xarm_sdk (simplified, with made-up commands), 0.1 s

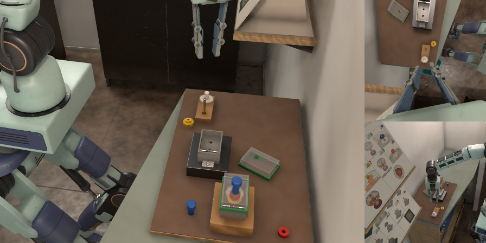R 415 135 192, 0 0 -100, -90 -43 0, 28. Camera 520 -656 669, -15 73 -66, 98 21 0
arm.set_servo_cartesian([414.6, 134.6, 192.5, 179.9, 0.1, -64.6])
arm.set_gripper_position(174)

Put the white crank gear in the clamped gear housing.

arm.set_servo_cartesian([413.9, 142.6, 163.5, 179.9, 0.1, -73.6])
arm.set_gripper_position(177)
